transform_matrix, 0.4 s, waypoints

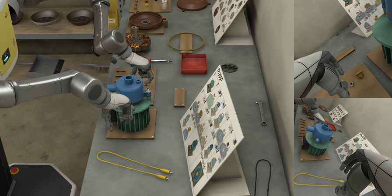R 583 -328 228, 1 0 -100, 70 71 0, 44, tips 14 21 134, 25 80 135, 6 81 135, -11 43 71. L 620 155 55, 0 0 -100, -100 -1 0, 10, tips 17 -32 122, 18 -69 124, 7 -47 80, -11 -44 71. Base. Camera 798 -1569 1246, -7 80 -59, 100 6 -4
right matrix: -0.710 0.704 0.006 0.583 0.704 0.710 -0.003 -0.328 -0.006 0.002 -1.000 0.228; gripper: 0.044; thumb: 0.014 0.021 0.134; index: 0.025 0.080 0.135; middle: 0.006 0.081 0.135; ring: -0.011 0.043 0.071
left matrix: 0.015 -1.000 0.002 0.620 -1.000 -0.015 -0.004 0.155 0.004 -0.002 -1.000 0.055; gripper: 0.010; thumb: 0.017 -0.032 0.122; index: 0.018 -0.069 0.124; middle: 0.007 -0.047 0.080; ring: -0.011 -0.044 0.071
base: 0.000 0.000 0.000

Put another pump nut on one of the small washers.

left matrix: 0.057 -0.998 0.004 0.619 -0.998 -0.057 0.005 0.155 -0.005 -0.004 -1.000 0.007; gripper: 0.009; thumb: 0.017 -0.033 0.122
